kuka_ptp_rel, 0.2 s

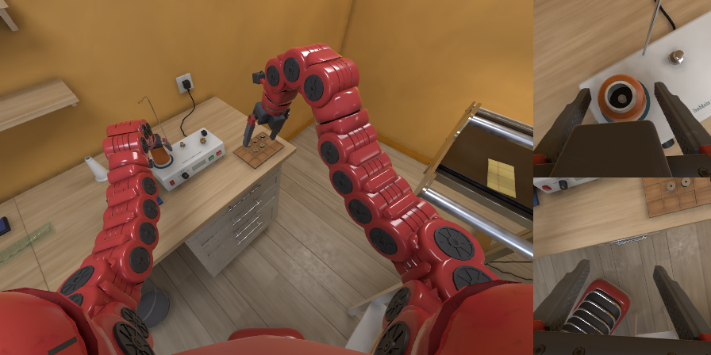R joints 41 29 -36 12 7 -40 -172, 651 12 307, 19 27 -94, 47 -87 -15, 80. L joints 48 21 -21 11 -21 -27 3, 775 412 137, 50 18 -84, 34 -94 0, 80. Torso joints 790. Camera 161 0 750, 62 -1 -79, -2 -100 0

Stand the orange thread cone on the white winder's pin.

R: PTP_REL {A1 0.05, A2 -0.01, A3 -0.04, A4 0.01, A5 -0.03, A6 -0.01, A7 0.00}
L: PTP_REL {A1 -0.85, A2 -2.24, A3 -1.67, A4 3.53, A5 -5.55, A6 -2.55, A7 -4.96}
